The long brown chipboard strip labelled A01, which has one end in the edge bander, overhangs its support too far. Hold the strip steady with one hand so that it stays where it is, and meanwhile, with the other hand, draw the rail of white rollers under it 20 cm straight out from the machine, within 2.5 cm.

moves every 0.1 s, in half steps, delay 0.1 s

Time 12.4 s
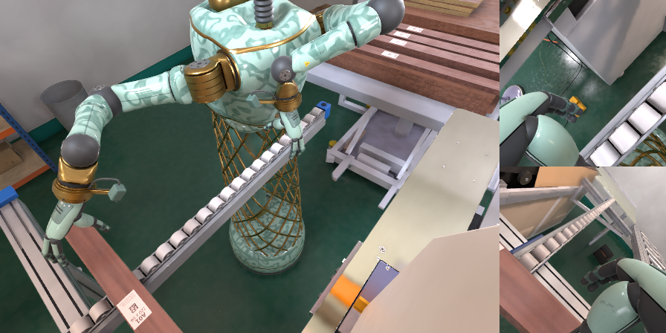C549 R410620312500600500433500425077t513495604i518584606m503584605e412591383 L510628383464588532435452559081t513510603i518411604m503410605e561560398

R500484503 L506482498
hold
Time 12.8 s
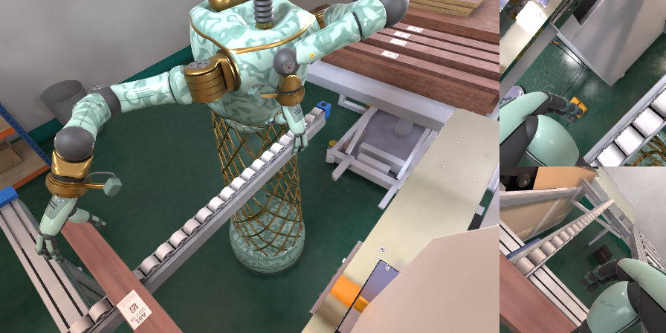C549 R410619312500600500433500425077t513495604i518584606m503584605e412591383 L511627383464588532435452558081t513510603i518411604m503410605e562559399

hold
hold
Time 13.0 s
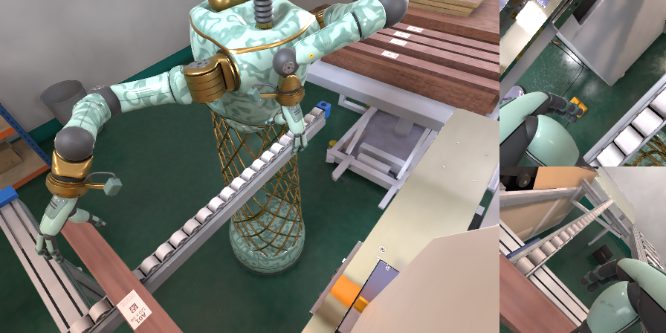C549 R410619312500600500433500425077t513495604i518584606m503584605e412591383 L511627383464588532435452558081t513510603i518411604m503410605e562559399

hold
hold
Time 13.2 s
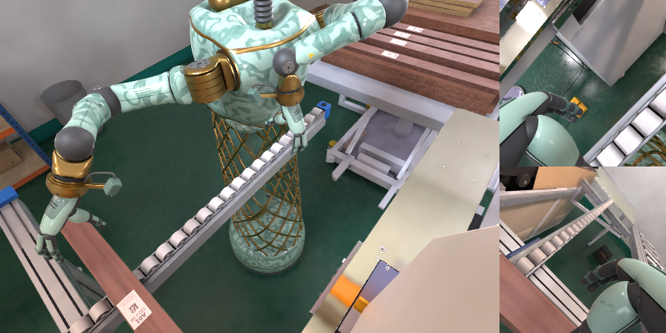C549 R410619312500600500433500425077t513495604i518584606m503584605e412591383 L511627383464588532435452558081t513510603i518411604m503410605e562559399

hold
hold
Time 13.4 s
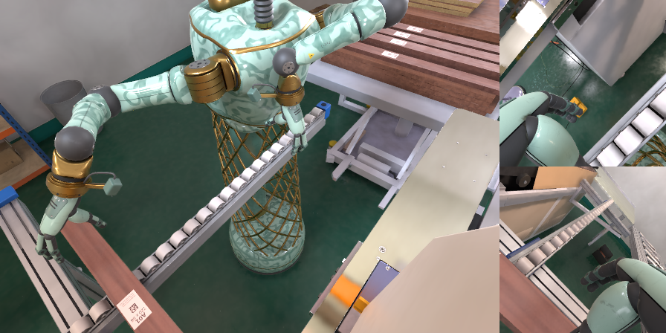C549 R410619312500600500433500425077t513495604i518584606m503584605e412591383 L511627383464588532435452558081t513510603i518411604m503410605e562559399

hold
